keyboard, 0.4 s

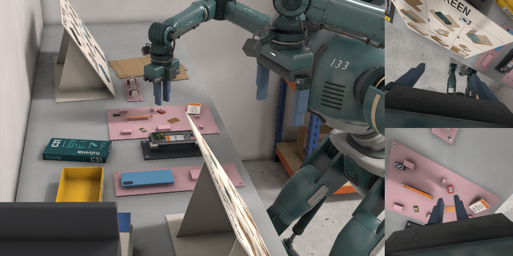R -75 734 1570, 1 100 0, 64 -1 77, 25. L 173 457 959, 0 100 0, -43 0 90, 110. Base. Camera 1570, 1 47 88, 100 -2 0

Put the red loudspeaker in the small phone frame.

R> f21 w11 e3
